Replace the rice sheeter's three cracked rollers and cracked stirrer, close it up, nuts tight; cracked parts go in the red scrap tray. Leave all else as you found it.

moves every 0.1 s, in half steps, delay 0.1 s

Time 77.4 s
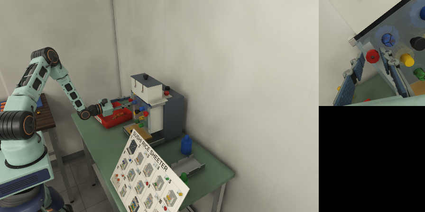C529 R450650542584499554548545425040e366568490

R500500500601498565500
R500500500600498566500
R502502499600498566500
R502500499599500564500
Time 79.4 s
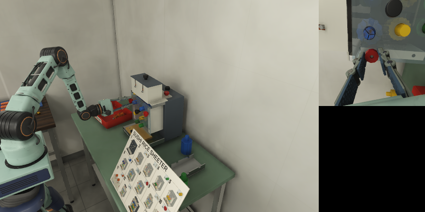C529 R450651542584500554529584455030e372567489

R499496498399500433500
R498496501400500434500
R498496501400500434500
R498496501399498433500e433526507
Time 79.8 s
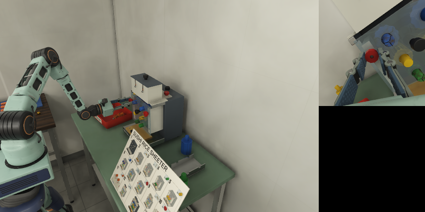C529 R450651542584500554554510416030e360570491

R498496501400498434500
R498496501400498434500
R497496502400498434500
R497496502400498434500
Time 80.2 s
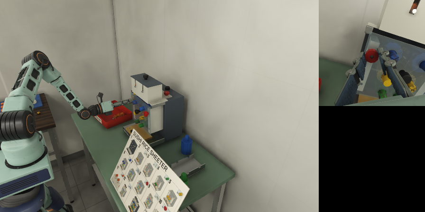C529 R450651542584500554542437435030e349574492

R497496502400498434500
R497496502400498434500
R497496502401498436500e435550493
R497496502400498434500
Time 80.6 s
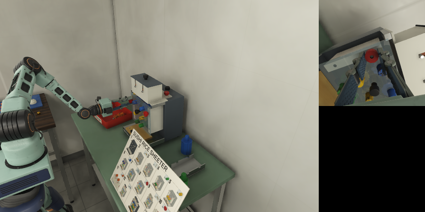C529 R450651542584500554500400500030e337583492

R495496504400498434500
R495496504406498439510
R495496504442498461500
R495496504478498484500
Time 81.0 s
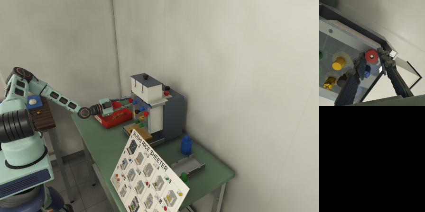C529 R450651542584500554456441568033e323597489

hold
hold
hold
R502502499543500528500
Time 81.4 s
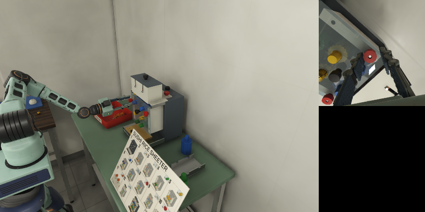C529 R450650543584499555454445570041e323597489

R502500499584500555500e547448513
R503500500599500564500
R500500500599498564500
R502500499600498566500
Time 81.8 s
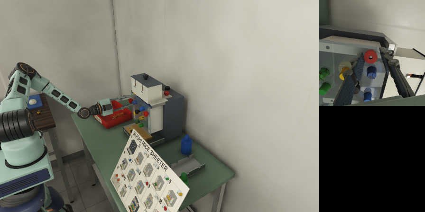C529 R450650543584499554484404524041e330588491

R502500499600500566500
R500500500600500566500
R501500502600500563500
R502500499599500564500e556472499
